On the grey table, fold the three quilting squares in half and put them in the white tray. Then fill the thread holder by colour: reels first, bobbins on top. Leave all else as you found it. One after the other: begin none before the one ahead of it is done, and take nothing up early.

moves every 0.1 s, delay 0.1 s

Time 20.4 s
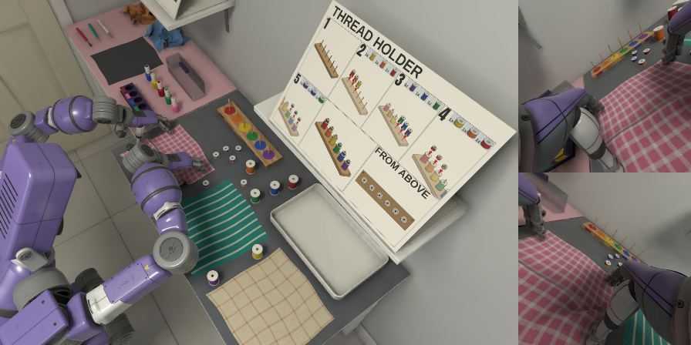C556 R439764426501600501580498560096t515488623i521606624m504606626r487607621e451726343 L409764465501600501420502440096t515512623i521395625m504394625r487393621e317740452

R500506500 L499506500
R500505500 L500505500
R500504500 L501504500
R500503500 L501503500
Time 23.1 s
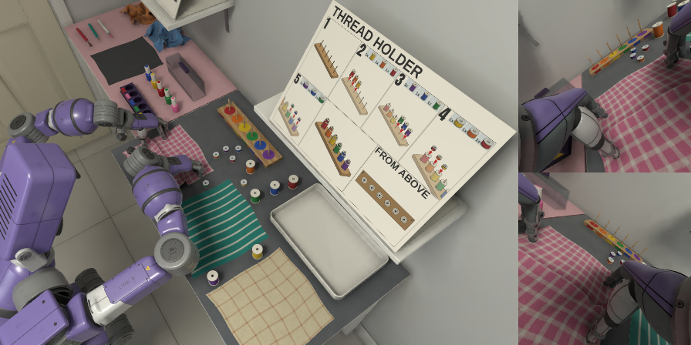C556 R438768426501600501580499560081t515500626i521593627m504598626r487598621e452728343 L408767465501600501420502439060t515488628i520418629m504407626r487404621e316741452

Rt502532497i500487500m500492500 L501504501
Rt502527495i500490499m500494500r500497500 Lt501479496i500506497m500505499r500502500
Rt502524492i500486495m500487498r500494500 Lt500516497i501488498m499501500r500505500
Rt502521492i500478494m500476497r500489500 Lt500529497i501483499m499495500r500500501
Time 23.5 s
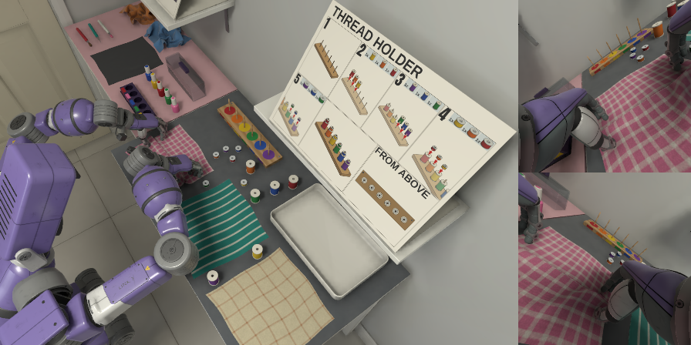C556 R438767426501600501580498560033t516534623i521577628m504587626r487594621e452728343 L408767465501600501420501439040t515474626i520424627m504413625r487407621e316741452

Rt500504498i500486496m500482498r500486500 Lt500534496m500494500r500499500
Rt499492503i500496499m500492500r500484500 Lt500528496i500494499r500498500
Rm500498501r500484500 Lt500517496
Rt499491503i500501501m500500501r500485500 Lt500498500
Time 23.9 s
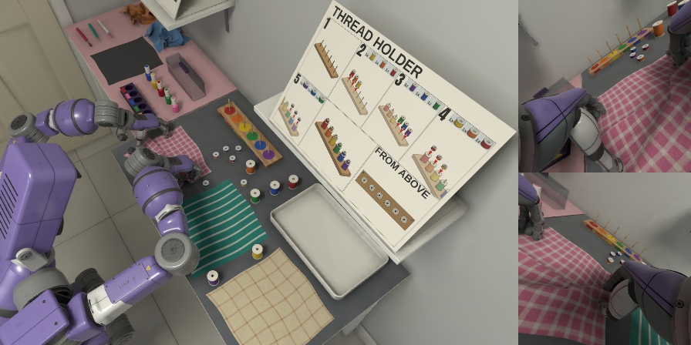C556 R439768426502600501580498560011t516540621i521565624m504567624r487576621e452728343 L409768465501600501420502439087t515509622i521408626m504407625r487407622e316741452

R500500500r500490500 L500500500t500490503
Rr500494500 Lt500489503
Rm500499500
Rt500499500 Lt500496500
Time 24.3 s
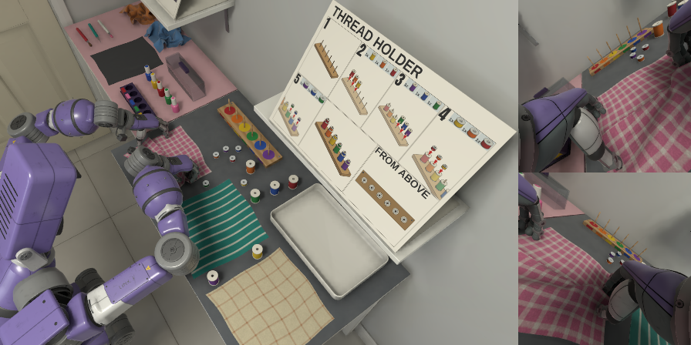C556 R439768426502600501580498560017t516534623i521565625m504567625r487563621e452728343 L408768465501600501420502439080t515502624i521407625m504407625r487407622e316741452

Ri500499500r500499500 Lt500497500
Rm500499500 Lt500497500
R501501501t500501500
Rm500499500
R501500501i500499500m500499500
R502500501t500502500m500499500
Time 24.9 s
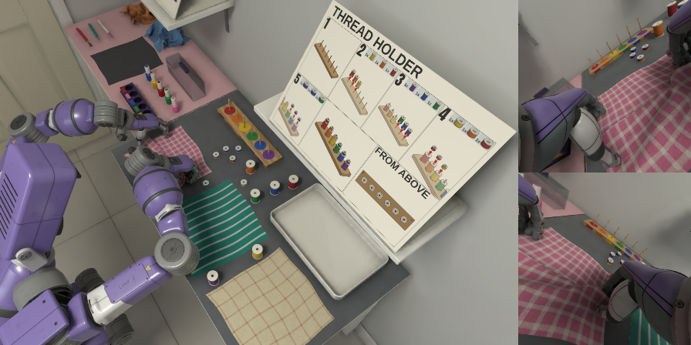C556 R439768426502600501580498560016t515534623i521564625m504566624r487562621e452728343 L408768465501600501420502439077t515499624i521407625m504407625r487407622e316741452

R502500502r500499500
R502500502t500502500i500499500m500499500 Lt500499501
R502500502r500499500
R502499501i500499500m500499500r500499500
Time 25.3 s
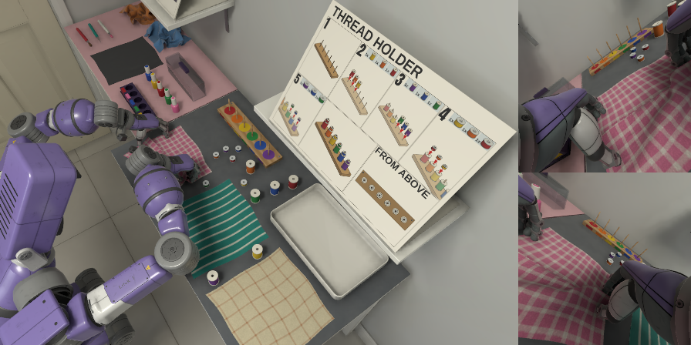C556 R439768427501600501580498560013t516535623i521563625m504565624r487561621e451728343 L408768465501600501420501439077t515499624i521407625m504407625r487407622e316741452

R502499501t500502500i500499500m500499500r500499500
R502499501r500499500
Ri500499500m500499500r500499500
Rt500501500i500498500m500499500r500499500
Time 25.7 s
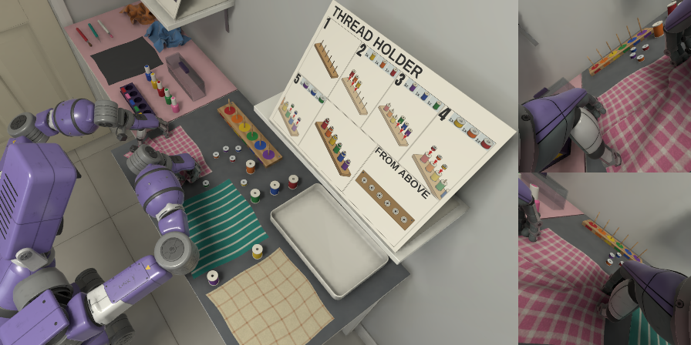C556 R440768427501600501580498560011t516537623i521562625m504564624r487560621e451728343 L408768465501600501420501439077t515499625i521407625m504407625r487407622e316741452

Rt500501500r500499500
Rm500499500r500499500 Lt500499499
Rt500502499m500498500r500498500
Ri500499499 Lt500500499
Rt500502500
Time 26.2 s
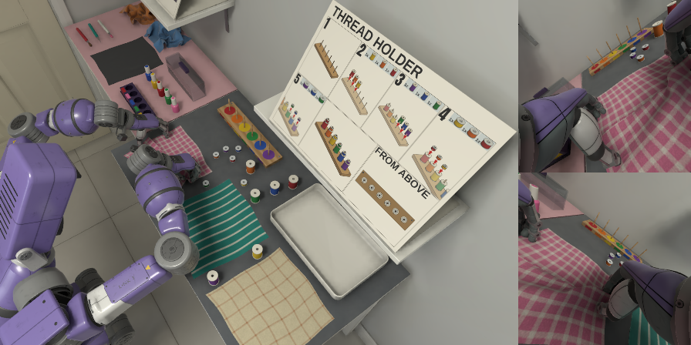C556 R440768427501600501580498560006t516539622i520560624m504561624r487558621e451728343 L408768465501600501420501439077t515499624i521407625m504407625r487407622e316741452

Ri500499500
hold
Lt500500501
Rt500502500i500499500m500499500r500499500
hold
Rm500498500r500499500
Ri500498500r500499500 Lt500501500
Rt500502499r500499500
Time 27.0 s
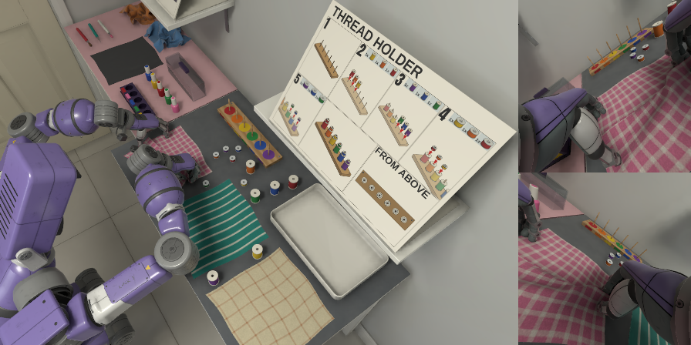C556 R440768427501600501580498560004t516540623i520559625m504559624r487556621e451728343 L409768465501600501420501439077t515499625i521407625m504407625r487407622e316741452

Rm500499500r500498500
Ri500498499m500499500
hold
Lt500499499i500501500m500502500r500502500
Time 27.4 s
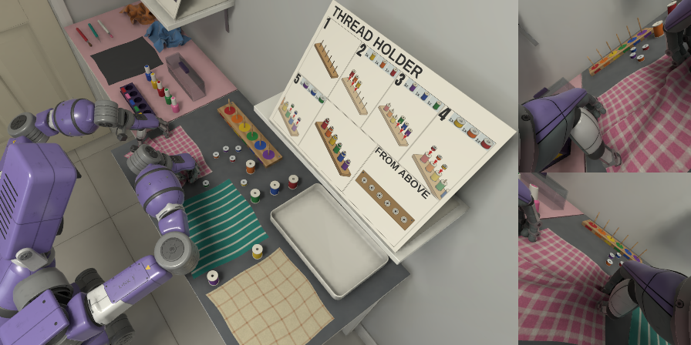C556 R440768427501600501580498560002t516541623i521557624m504558624r487555621e451728343 L409768465501600501420501439077t515499625i521407625m504407625r487407622e316741452

Lt500497500i500502500r500506500
Lt500499500i500501500r500501500
Ri500499500 Lt500495500i500503500m500502500r500504500
L501501501t500491500i500505500m500503500r500504500
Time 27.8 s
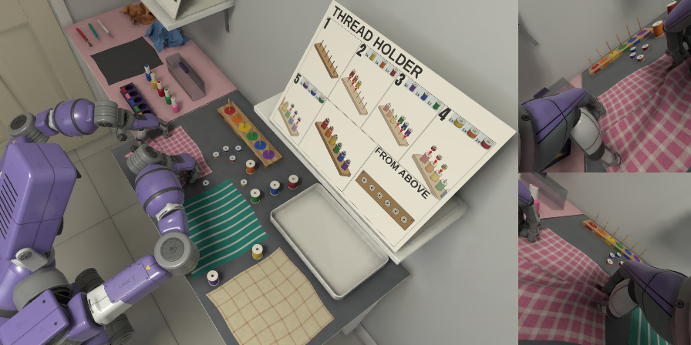C556 R440768427501600501580498560001t516541623i521557624m504558624r487554621e451728343 L408768465501600501420501440075t515498624i521409625m504408625r487410622e316741452

Lt500490500m500503500
Lt500491500i500505500m500504500r500504500
Lt500493500m500504500r500504500
Lr500504500
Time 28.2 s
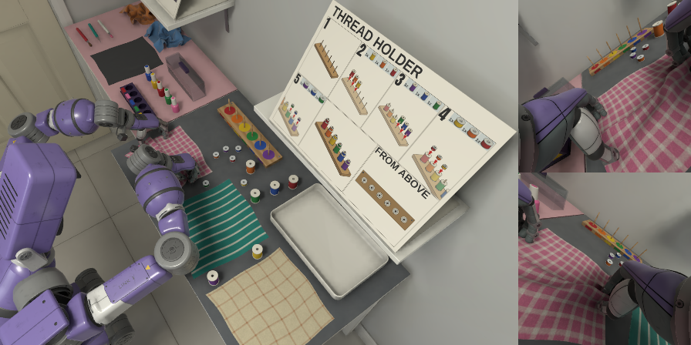C556 R440768427501600501580498560001t516541623i521557624m504558624r487554621e451728343 L409768465501600501420501439064t515492624i521415625m504412625r487415622e316741452

L501501501i500501500m500503500r500504500
L502501501t501497500r500502500
Lt500499500m500501500r500498500
L501501501t501497500i500501500r500499500
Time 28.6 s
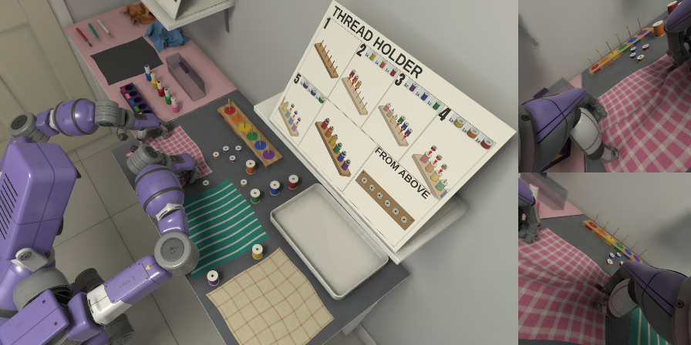C556 R440768427501600501580498560001t516541623i521557624m504558624r487554621e451728343 L409768465501600501420501439061t514491624i521416625m504415625r487419622e316741452

L501501501t501492500i500504500m500501500r500502500
L502501502t501489500i500505500m500502500
Li500505500m500503500r500503500
Lt501490500i500504500m500503500r500503500
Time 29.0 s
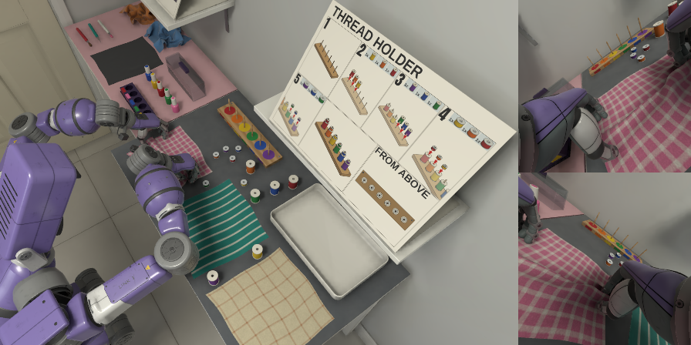C556 R440768427501600501580498560001t516541623i521557624m504558624r487554621e451728343 L409768465501600501420501439054t515487624i521421625m504417625r487420622e317741452

L501502501t501491499i500504500m500504500r500504500
L502502501t501491499i500504500m500504500r500504500
L502502502t500491499i500504500m500504500r500504500
Lt500492499i500504499m500504499r500504500
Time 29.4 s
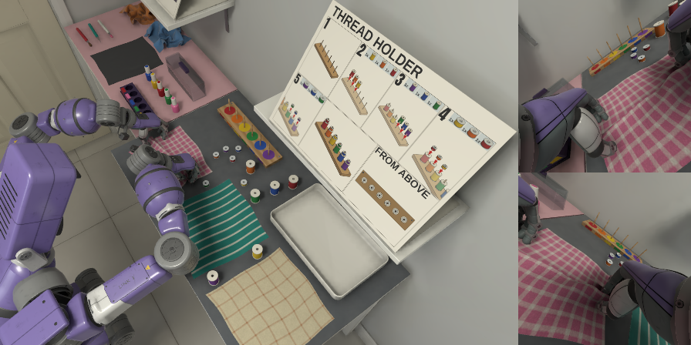C556 R440768427501600501580498560001t516541623i521557624m504558624r487554621e451728343 L410768466501600501420501439043t515481624i521425625m504421625r487425622e317741452

L501502501t500493499i500504499m500504499r500504500
Lm500503500r500503500
Lt500495499i500502500r500502500
L501501501t500494499i500502500m500502500r500502500
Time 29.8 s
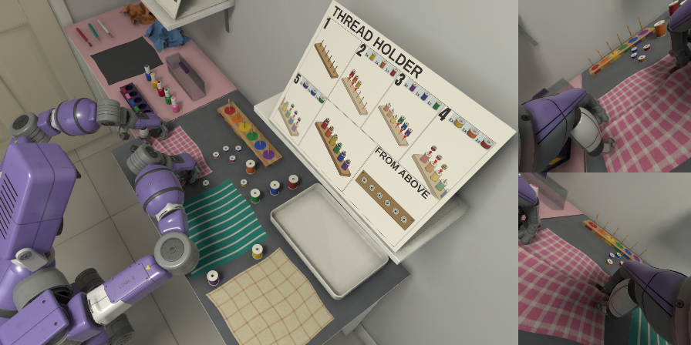C556 R440768427501600501580498560001t516541623i521557624m504558624r487554621e451728343 L410768466501600501420501439034t515477623i521430624m504426625r488429622e317741452

Li500502500m500502500r500502500
L501501501t500496500i500502500m500502500r500502500
Li500502500m500502500r500502500
Lt500497500i500502500m500502500r500502500
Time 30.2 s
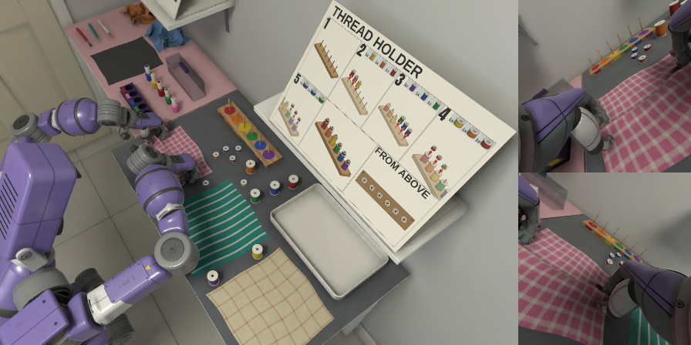C556 R440768427501600501580498560001t516541623i521557624m504558624r487554621e451728343 L410768466501600501420502440026t515472623i521432625m504429625r488432622e318741452

Li500503500m500502500r500502500
Lt500496500m500502500r500502500
Li500502500m500502500r500502500
Lt500497500r500502500
Lt500499500m500501500r500502500
Lt500502501i500499501m500502501r500498500
L501502501t500499500m500499500r500501500
L502502501t500495499i500502500m500501500
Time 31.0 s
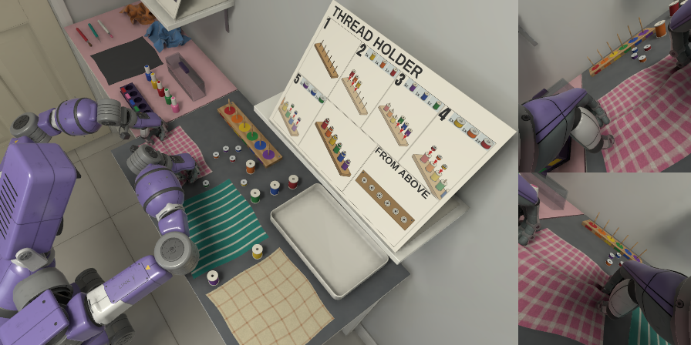C556 R440768427501600501580498560001t516541623i521557624m504558624r487554621e451728343 L410768466501600501420501440023t515471624i521435625m504432625r488436622e318741452

Lt501491498i500504499m500501499r500503500
L502502501
L502502502m500501500
L502502502m500501500
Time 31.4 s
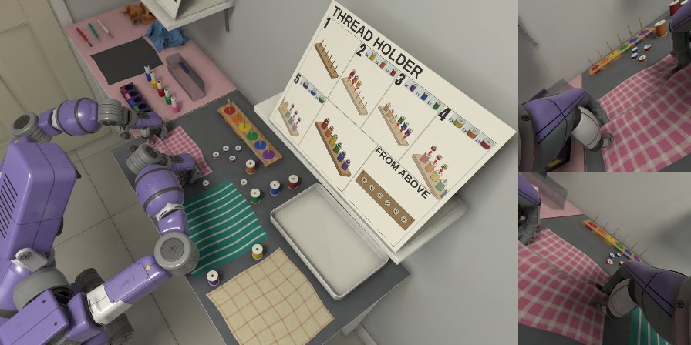C556 R440768427501600501580498560001t516541623i521557624m504558624r487554621e451728343 L411768467501600501420501440017t515467623i521437625m504433624r488438622e318741452

L502501502r500501500
L502501502i500502500m500501500
hold
L502502501t500496499
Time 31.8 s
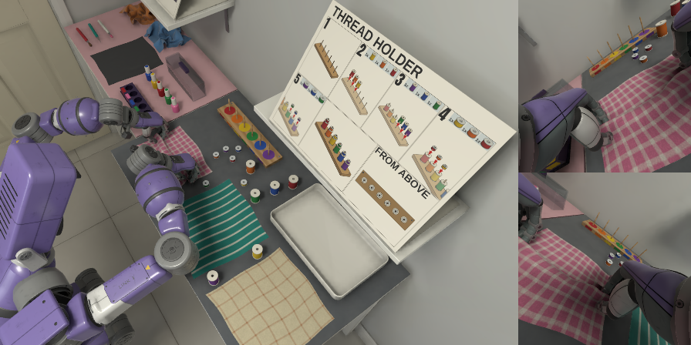C556 R440768427501600501580498560001t516541623i521557624m504558624r487554621e451728343 L412768467501600501420501440014t516466623i521439624m504434624r488439622e319741453

L502502502m500501500r500501500
hold
hold
L501502501i500501500
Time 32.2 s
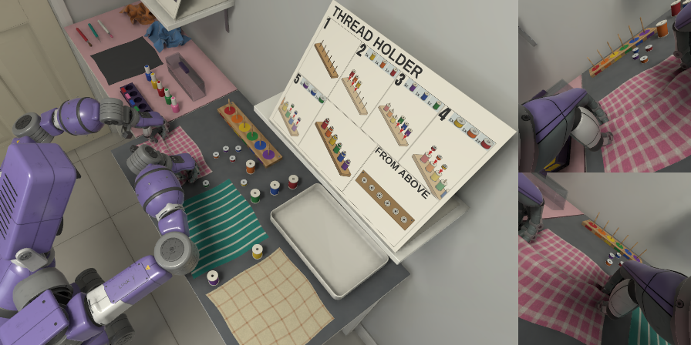C556 R440767427501600501580498560001t516541623i521557624m504558624r487554621e451728343 L412768467501600501420502440013t516466623i521440624m505435624r488440622e319741453

Lt500495499
L502502502
Lm500501500
Lr500501500
hold
Lt500495499
Li500501499
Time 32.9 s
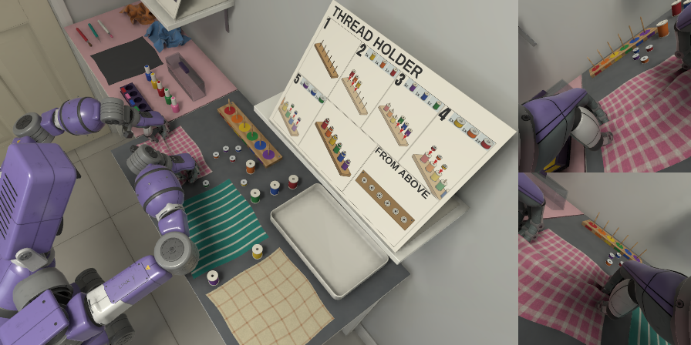C556 R440768427501600501580498560001t516541623i521557624m504558624r487554621e451728343 L412768468501600501420502440012t516465623i521441625m505436624r488440622e320741453

hold
Lt500495499i500501500m500501500
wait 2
Li500501500r500501500
Lt500496499m500501500
Lr500501500
R501500501 L500501500t500495499i500501500r500501500
R501499501 L500500500
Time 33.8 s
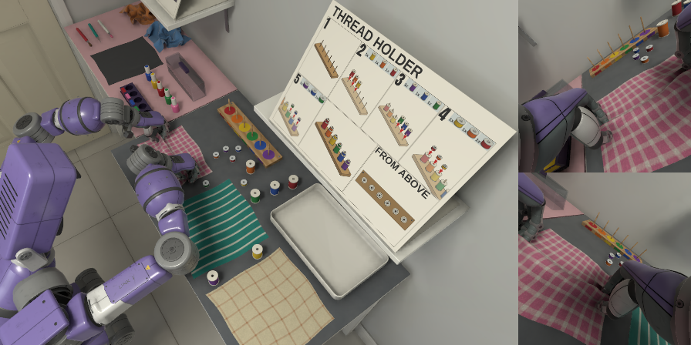C556 R440768427501600501580498560001t516541623i521557624m504558624r487554621e451728343 L413768468501600501420502439008t515463623i521442624m505437624r488441622e320741453

L501499501m500501500r500501500
R500498500 L500497501i500502499r500501500
R500498500 L500496500t500497499
R500497500 L500496500r500501500
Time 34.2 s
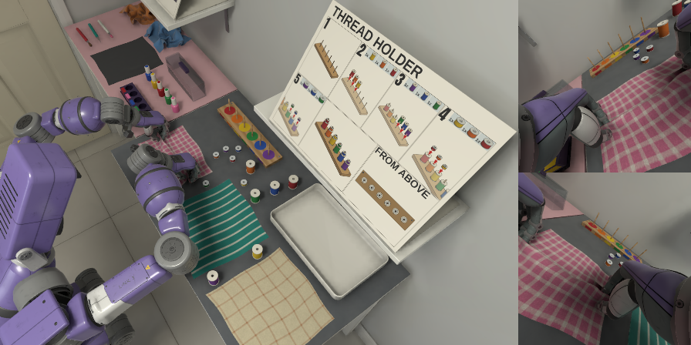C556 R441767428501600501580498560001t516541623i521557624m504558624r487554621e451728343 L413768468501600501420501439004t515460622i521443624m505438624r488443622e320741453

R500496500 L500496500501501500500i500501500
R500495500501501500500 L500495500
R499495500 L500493499501501499500
R500494500500501499500 L500493499m500501500
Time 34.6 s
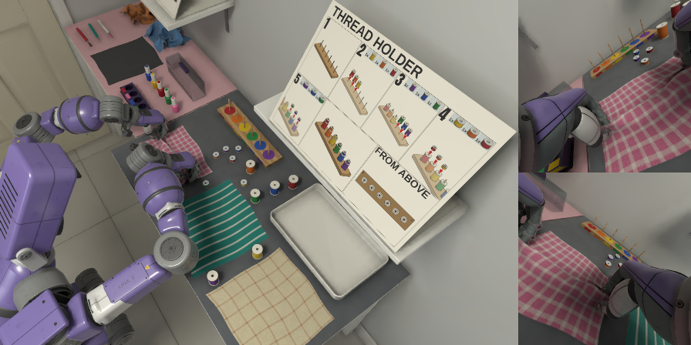C556 R440765428501600502580498560001t516541623i521557624m504558624r487554621e451727343 L412766468501600502420502440002t515458622i521444624m505439624r488443622e320740453

R500493500500501499500 L500493500500501499500
R500493499501501499500 L500492500500502499500
R500492499501501499500 L500492500501502499500i500501500
R500491500501502498500 L500491500501501499500
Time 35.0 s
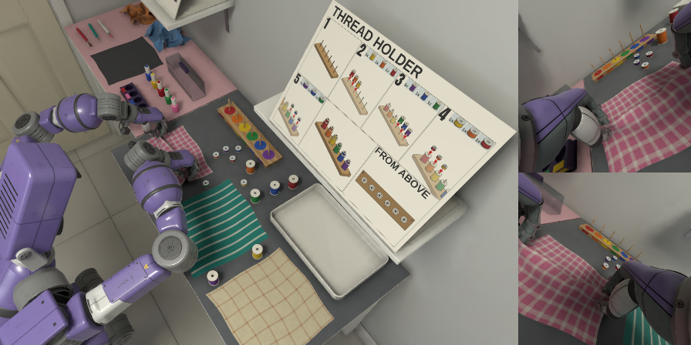C556 R440763427503600502581497559001t516541623i521557624m504558624r487554621e451725343 L413763468503600502419504442002t515458622i521444624m505439624r488444622e320740453

R500491501 L500491500501501498500
R500491500501501499500 L500490500r500501500
R500490499501500498500 L500489500501500498500t500498500
R500489499501500498500 L500488499501500498500
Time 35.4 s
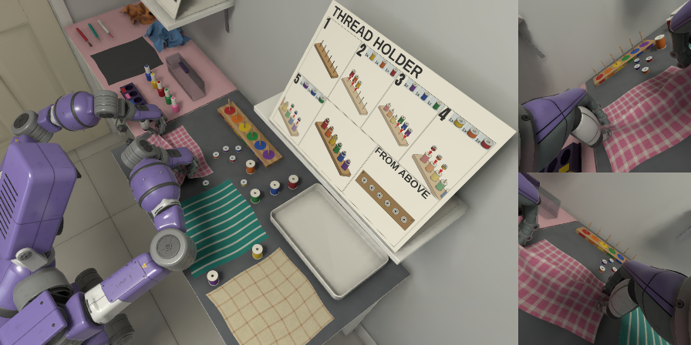C556 R440759428505600504582494557001t516541623i521557624m504558624r487554621e450723343 L413759468505600503418506443002t515458622i521444624m505439624r488444622e320739453

R500487500502500498500 L500488499502500498500i500502500
R500486500502500497500 L500486499502500497500m500501500
R501484499502500496500 L501484499503500496500t500498499r500501500
R501482499503500496500 L501482500503500496500m500502500e498491499
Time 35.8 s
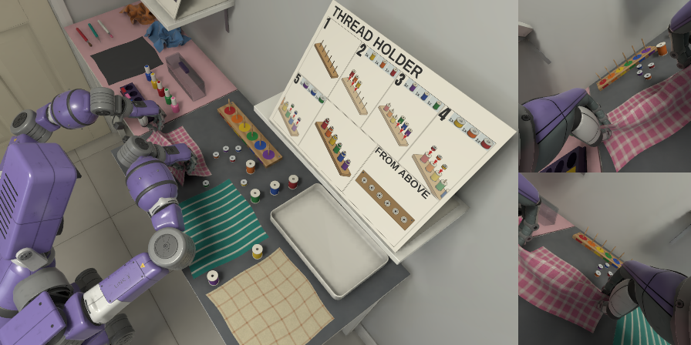C556 R441753427508599506582490557001t516541623i521557624m504558624r487554621e450720343 L413753468509599506418510443001t515458623i521444625m505440624r488444622e319737452

R502480499504500495500 L501480499503500496500i500503499e497490499
R502480498504500495500 L501480498503500495500e500495500
R502481498503500495500 L502481498503500495500e500497500
R502480499503500495500 L502480499503500495500
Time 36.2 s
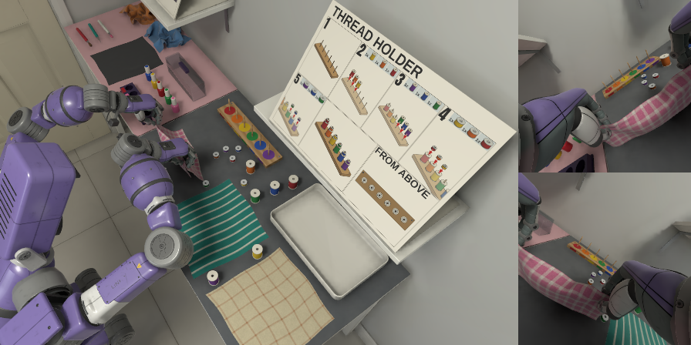C556 R442745427515598511581481556001t516541623i521557624m504558624r487554621e449716341 L413745467515598510419518444001t515458622i521444625m505441624r488445622e319735452

R502479499503500495500 L502479498504500495500
R502482498503500495500 L501482499504500495500
R502483499503500495500 L502483499503500495500
R501484499503500496500 L501484499503500496500
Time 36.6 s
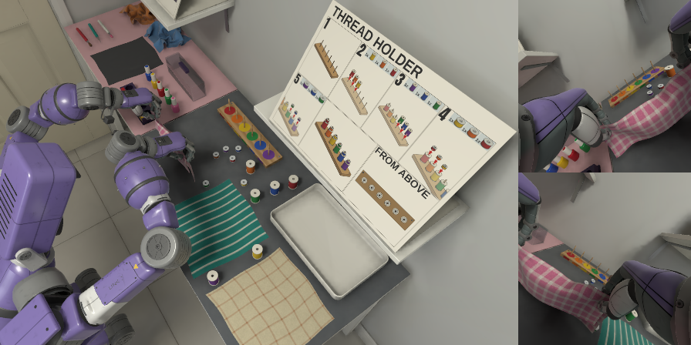C556 R443737427522596515579473555001t516541623i521557624m504558624r487554621e448712340 L415737467522596516421527445000t515458622i521444625m505441624r488445622e319733452

R501487499503500497500 L501487499502500497500
R502489499502500497500 L501489499502500497500
R501492500501499498500 L501492499
R500496500501500499500 L501496500501500499500
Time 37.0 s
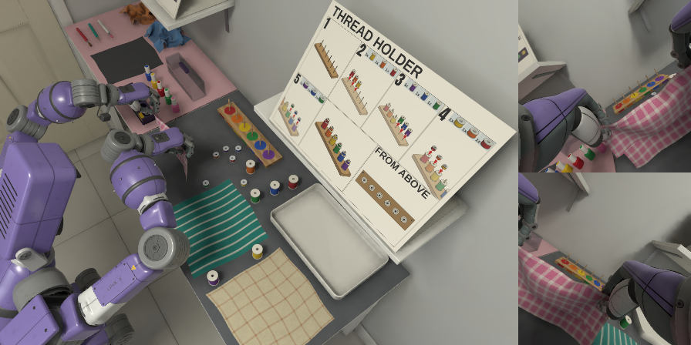C556 R444731426527594519577467554001t516541623i521557624m504558624r487554621e448710339 L415731467527594519423533446000t515458622i521444625m505441624r488445622e319732452

hold
R500500500500500500500
hold
hold
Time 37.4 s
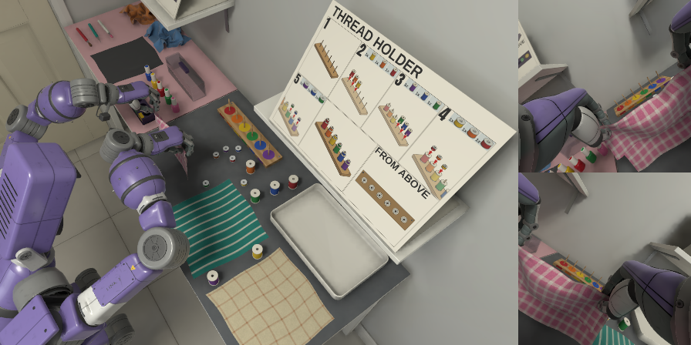C556 R444730426528594520577466554001t516541623i521557624m504558624r487554621e448709339 L416730467528594520423534446000t515458622i521444625m505441624r488445622e319732452

hold
hold
hold
hold
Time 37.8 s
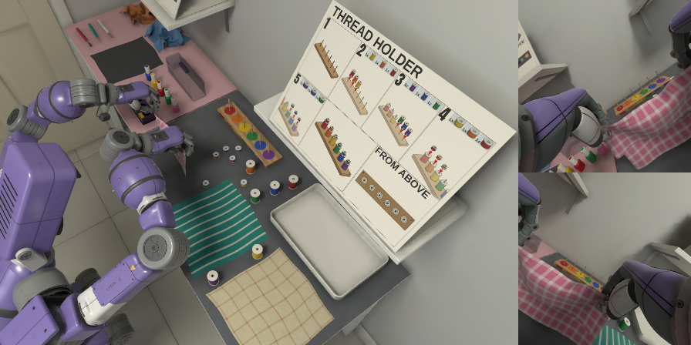C556 R444730426528594520577466554001t516541623i521557624m504558624r487554621e448709339 L416730467528594520423534446000t515458622i521444625m505441624r488445622e319732452

hold
hold
hold
hold
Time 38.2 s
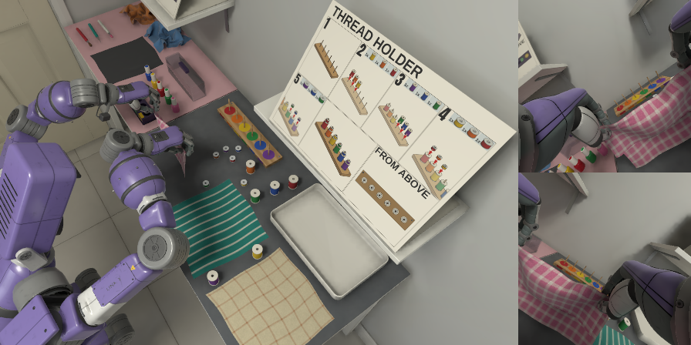C556 R444730426528594520577466554001t516541623i521557624m504558624r487554621e448709339 L416730467528594520423534446000t515458622i521444625m505441624r488445622e319732452

hold
hold
hold
hold
R501497499 L501497499
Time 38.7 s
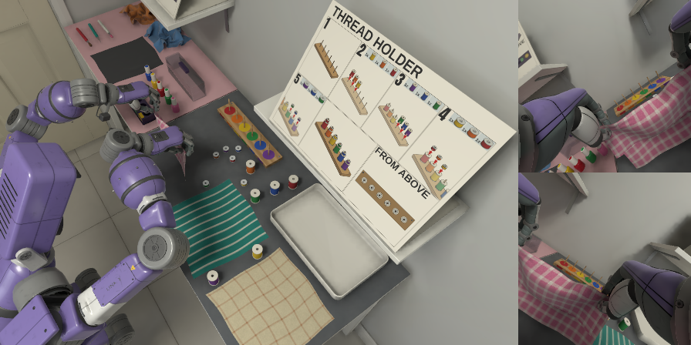C556 R444730426528594520577466554001t516541623i521557624m504558624r487554621e448709339 L416730467528594520423534446000t515458622i521444625m505441624r488445622e319732452

R503493498 L502493498
R505489496 L503489496500499500500
R506488495500499500500 L505488495
R507489494 L506489494
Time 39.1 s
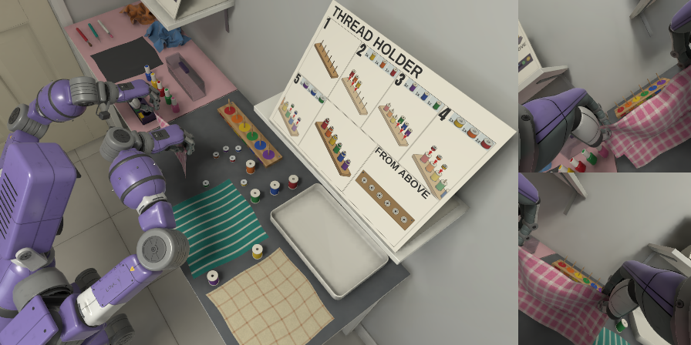C556 R445727425528594520577466554001t516541623i521557624m504558624r487554621e448708338 L417727466528594520423534446000t515458622i521444625m505441624r488445622e321730452

R508491493 L507491492
R511494491 L509494491500499500500
R514496488500499500500 L513496488e514491498
R520497483 L518497483500498500500
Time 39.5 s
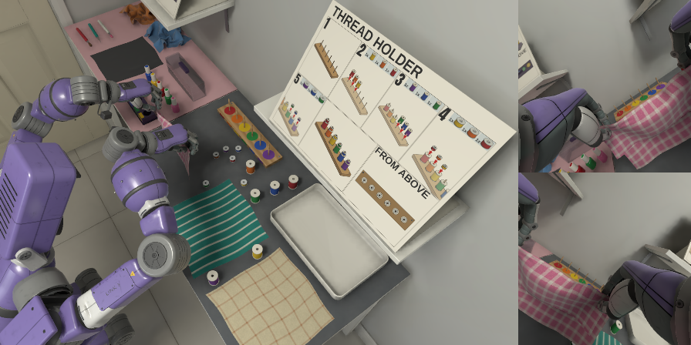C556 R449723422528594520576466555001t516541623i521557624m504558624r487554621e449707334 L420723462527594520424534445000t515458622i521444625m505441624r488445622e325728452

R523497480500498500500e514511479 L521497479
R525498478500498500500e516518479 L523498477500499500500
R527499478500498500500 L523498477500498500500
R526498479 L522498477
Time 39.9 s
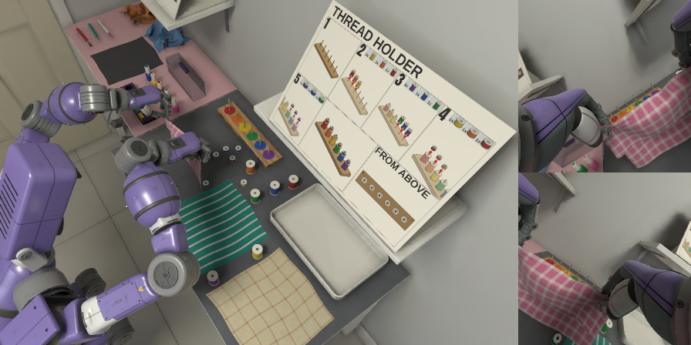C556 R459722414527594521575466557001t516541623i521557624m504558624r487554621e455712325 L429722453527594520425534443000t515458622i521444625m505441624r488445622e334724450

R523498480500499500500 L521498478
R518500484500499500500 L517499483500499500500
R515500488500499500500 L513500487
R508500493 L507500493500499499500
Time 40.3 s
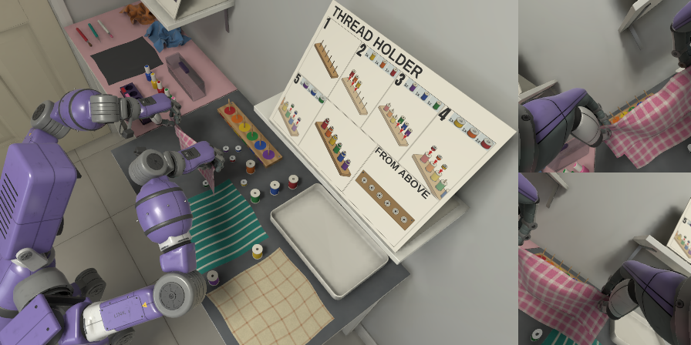C556 R468722406527594522574466558001t516541623i521557624m504558624r487554621e459715316 L437722445526594521426534442000t515458622i521444625m505441624r488445622e345722447

hold
hold
hold
hold
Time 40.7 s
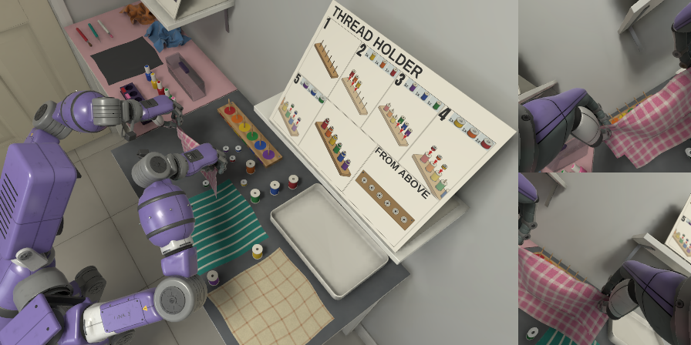C556 R469722405527594522574466558001t516541623i521557624m504558624r487554621e459715314 L438722444527594521427534441000t515458622i521444625m505441624r488445622e347722446

hold
B501497500
B502493499
B503488498
